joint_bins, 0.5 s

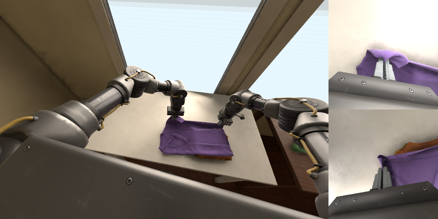R joints 75 21 -118 56 -55 6 29, 596 -283 65, 0 0 -100, -98 -19 0, 3. L joints 76 -1 -115 61 -62 -1 -13, 545 49 89, 0 0 -100, 19 -98 0, 4. Torso joints 881. Base. Head 14 54. Camera 121 18 787, 56 14 -81, 25 -97 0

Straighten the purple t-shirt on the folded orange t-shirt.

139 144 134 162 119 116 140 7 143 138 133 165 119 125 151 9 128 128 128 128 128 128
